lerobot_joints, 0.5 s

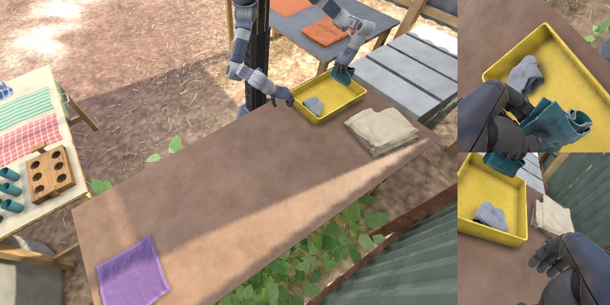R joints 47 51 -35 73 71 -101 -65, 523 -292 1037, 3 8 -100, 37 93 8, 49, tips 14 15 125, 21 79 126, 4 79 126, -13 79 122, -28 81 109. L joints 43 54 -63 86 70 -97 -58, 474 189 987, 0 24 -97, -2 97 24, 5, tips 16 -39 122, 21 -59 125, 4 -59 125, -13 -55 122, -27 -56 109. Torso joints 673. Base. Camera 1170 -907 1959, -50 21 -84, 52 85 -9
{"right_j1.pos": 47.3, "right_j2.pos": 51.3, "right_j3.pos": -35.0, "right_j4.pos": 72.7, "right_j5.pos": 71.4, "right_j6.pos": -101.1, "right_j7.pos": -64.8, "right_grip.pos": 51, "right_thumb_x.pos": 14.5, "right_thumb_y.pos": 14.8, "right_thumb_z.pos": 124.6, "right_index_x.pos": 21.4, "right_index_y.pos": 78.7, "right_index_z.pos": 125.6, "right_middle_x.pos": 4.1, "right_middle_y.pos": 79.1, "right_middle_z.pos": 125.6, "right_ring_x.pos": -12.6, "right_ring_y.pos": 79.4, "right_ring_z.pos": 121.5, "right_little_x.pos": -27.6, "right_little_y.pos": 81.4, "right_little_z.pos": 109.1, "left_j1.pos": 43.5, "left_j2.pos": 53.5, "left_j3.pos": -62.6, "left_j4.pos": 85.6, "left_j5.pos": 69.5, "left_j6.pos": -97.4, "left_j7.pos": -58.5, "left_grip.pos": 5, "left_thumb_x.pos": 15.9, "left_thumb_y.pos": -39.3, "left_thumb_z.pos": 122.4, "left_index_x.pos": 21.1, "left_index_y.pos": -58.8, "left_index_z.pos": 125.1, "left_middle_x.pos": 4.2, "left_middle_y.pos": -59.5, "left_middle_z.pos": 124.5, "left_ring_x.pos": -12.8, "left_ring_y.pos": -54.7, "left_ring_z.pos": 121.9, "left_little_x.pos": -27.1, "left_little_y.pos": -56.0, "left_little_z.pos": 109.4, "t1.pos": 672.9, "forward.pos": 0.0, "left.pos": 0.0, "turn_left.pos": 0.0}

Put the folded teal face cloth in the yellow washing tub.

{"right_j1.pos": 47.3, "right_j2.pos": 51.3, "right_j3.pos": -35.0, "right_j4.pos": 72.7, "right_j5.pos": 71.4, "right_j6.pos": -101.1, "right_j7.pos": -64.8, "right_grip.pos": 51, "right_thumb_x.pos": 14.6, "right_thumb_y.pos": 14.6, "right_thumb_z.pos": 124.5, "right_index_x.pos": 21.3, "right_index_y.pos": 78.2, "right_index_z.pos": 125.6, "right_middle_x.pos": 4.1, "right_middle_y.pos": 78.6, "right_middle_z.pos": 125.6, "right_ring_x.pos": -12.6, "right_ring_y.pos": 78.8, "right_ring_z.pos": 121.6, "right_little_x.pos": -27.5, "right_little_y.pos": 80.8, "right_little_z.pos": 109.0, "left_j1.pos": 48.7, "left_j2.pos": 51.3, "left_j3.pos": -63.5, "left_j4.pos": 83.3, "left_j5.pos": 68.2, "left_j6.pos": -97.0, "left_j7.pos": -65.9, "left_grip.pos": 0, "left_thumb_x.pos": 17.1, "left_thumb_y.pos": -53.1, "left_thumb_z.pos": 117.2, "left_index_x.pos": 20.4, "left_index_y.pos": -47.7, "left_index_z.pos": 121.1, "left_middle_x.pos": 4.7, "left_middle_y.pos": -55.5, "left_middle_z.pos": 122.6, "left_ring_x.pos": -12.8, "left_ring_y.pos": -54.5, "left_ring_z.pos": 121.8, "left_little_x.pos": -27.1, "left_little_y.pos": -56.0, "left_little_z.pos": 109.4, "t1.pos": 672.9, "forward.pos": 0.0, "left.pos": 0.0, "turn_left.pos": 0.0}
